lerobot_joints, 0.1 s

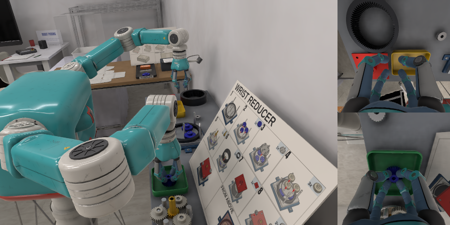R joints 91 71 -75 123 -80 84 -63, 393 -233 29, 0 1 -100, 70 -72 -1, 18, tips 0 -15 123, 16 0 123, 0 16 124, -16 0 123. L joints 104 66 -85 88 -71 91 -3, 519 287 110, 0 0 -100, 69 -72 0, 31, tips 0 22 123, 22 0 123, 0 -22 123, -22 0 123. Torso joints 319. Base. Camera 363 -820 510, 7 90 -43, 99 -11 -8
{"right_j1.pos": 90.9, "right_j2.pos": 70.9, "right_j3.pos": -75.4, "right_j4.pos": 123.2, "right_j5.pos": -79.8, "right_j6.pos": 84.1, "right_j7.pos": -63.0, "right_grip.pos": 14, "right_thumb_x.pos": 0.0, "right_thumb_y.pos": -15.2, "right_thumb_z.pos": 123.4, "right_index_x.pos": 16.0, "right_index_y.pos": 0.0, "right_index_z.pos": 123.3, "right_middle_x.pos": 0.0, "right_middle_y.pos": 16.1, "right_middle_z.pos": 123.5, "right_ring_x.pos": -16.0, "right_ring_y.pos": 0.0, "right_ring_z.pos": 122.9, "left_j1.pos": 104.4, "left_j2.pos": 65.8, "left_j3.pos": -84.7, "left_j4.pos": 87.6, "left_j5.pos": -71.1, "left_j6.pos": 91.3, "left_j7.pos": -3.0, "left_grip.pos": 24, "left_thumb_x.pos": 0.0, "left_thumb_y.pos": 21.9, "left_thumb_z.pos": 122.6, "left_index_x.pos": 22.0, "left_index_y.pos": 0.0, "left_index_z.pos": 123.0, "left_middle_x.pos": 0.0, "left_middle_y.pos": -22.3, "left_middle_z.pos": 123.1, "left_ring_x.pos": -22.2, "left_ring_y.pos": 0.0, "left_ring_z.pos": 122.8, "t1.pos": 319.2, "forward.pos": 0.0, "left.pos": 0.0, "turn_left.pos": 0.0}

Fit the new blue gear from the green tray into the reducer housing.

{"right_j1.pos": 90.9, "right_j2.pos": 70.9, "right_j3.pos": -75.4, "right_j4.pos": 123.2, "right_j5.pos": -79.8, "right_j6.pos": 84.1, "right_j7.pos": -63.0, "right_grip.pos": 1, "right_thumb_x.pos": 0.0, "right_thumb_y.pos": -7.1, "right_thumb_z.pos": 119.5, "right_index_x.pos": 5.0, "right_index_y.pos": 0.0, "right_index_z.pos": 117.6, "right_middle_x.pos": 0.0, "right_middle_y.pos": 4.0, "right_middle_z.pos": 117.5, "right_ring_x.pos": -5.1, "right_ring_y.pos": 0.0, "right_ring_z.pos": 118.2, "left_j1.pos": 104.4, "left_j2.pos": 65.8, "left_j3.pos": -84.7, "left_j4.pos": 87.6, "left_j5.pos": -71.1, "left_j6.pos": 91.3, "left_j7.pos": -3.0, "left_grip.pos": 24, "left_thumb_x.pos": 0.0, "left_thumb_y.pos": 22.0, "left_thumb_z.pos": 122.6, "left_index_x.pos": 21.7, "left_index_y.pos": 0.0, "left_index_z.pos": 122.9, "left_middle_x.pos": 0.0, "left_middle_y.pos": -22.0, "left_middle_z.pos": 123.1, "left_ring_x.pos": -22.4, "left_ring_y.pos": 0.0, "left_ring_z.pos": 122.8, "t1.pos": 319.3, "forward.pos": 0.2, "left.pos": 0.0, "turn_left.pos": 0.0}
